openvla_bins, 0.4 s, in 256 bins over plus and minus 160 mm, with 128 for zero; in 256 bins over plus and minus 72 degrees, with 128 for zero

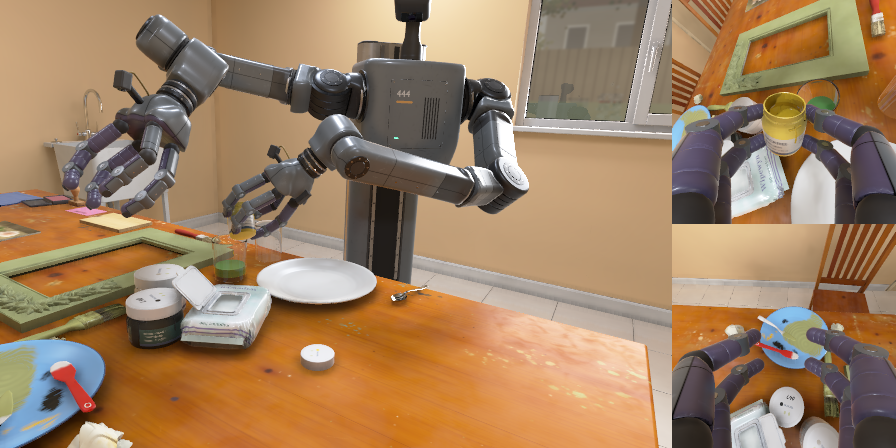R -327 -44 611, -37 80 -47, -89 -15 44, 56, tips 22 -38 176, 22 38 176, -22 38 176, -22 -38 176. L -194 -3 910, -76 61 21, 40 19 89, 42, tips 23 31 175, 22 -31 175, -22 -32 175, -22 32 175. Camera 1147, 4 -97 -26

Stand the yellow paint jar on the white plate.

128 128 128 128 128 128 95 128 128 128 128 128 128 128 128 128 128 128 128 151 125 131 149 118 138 47 128 128 128 128 128 128 128 128 128 128 128 128
